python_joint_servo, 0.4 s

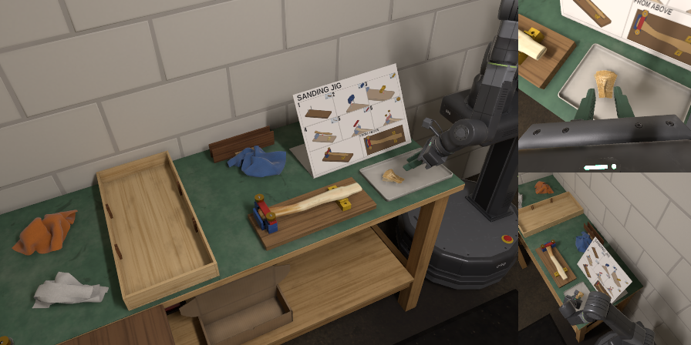R joints -41 50 104 -60 47 144, 517 168 90, 39 -50 -77, -79 -62 0, 30. Torso joints 492. Base. Camera 1290 1049 1050, -21 -72 -66, -94 34 -7
arm.servo_j([-0.718, 0.879, 1.816, -1.054, 0.820, 2.518])
arm.gripper.move(0.030)
torso.move(0.492)
base.move(0.000, 0.000, 0.000)

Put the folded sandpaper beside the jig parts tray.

arm.servo_j([-0.739, 0.673, 1.752, -0.715, 0.901, 2.162])
